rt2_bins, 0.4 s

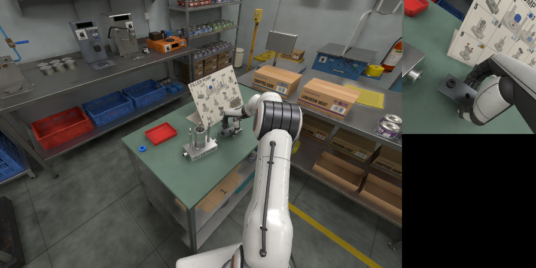R 780 -217 30, 2 1 -100, 95 30 2, 50, tips 22 31 176, 34 102 178, 9 102 178, -15 61 79, -31 59 72. Base. Head -13 42. Camera 24 137 744, 72 -16 -67, -22 -98 0

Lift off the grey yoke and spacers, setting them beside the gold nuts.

0 128 128 129 128 128 128 138 126 106 131 129 142 130 129 142 131 128 127 130 127 127 129 128 128 128 128 128
